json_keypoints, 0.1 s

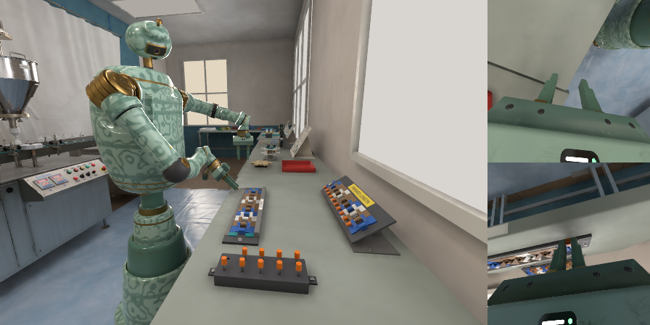R 373 87 30, 70 0 -71, 1 100 1, 11. L 377 339 119, -1 0 -100, -98 -21 0, 42. Base. Camera 555 -914 365, -14 97 -21, 99 14 -2
{"right": {"points": [288.5, 87.0, 114.9, 372.8, 71.4, 29.5, 373.1, 102.1, 29.8]}, "left": {"points": [377.3, 338.7, 239.2, 346.6, 332.9, 119.4, 406.8, 345.6, 119.1]}, "base": [0.0, 0.0, 0.000]}

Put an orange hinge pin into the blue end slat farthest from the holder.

{"right": {"points": [290.7, 87.0, 114.9, 375.1, 76.7, 29.6, 375.3, 96.7, 29.7]}, "left": {"points": [377.2, 338.9, 239.3, 346.4, 333.1, 119.5, 406.6, 345.8, 119.2]}, "base": [0.0, 0.1, 0.000]}
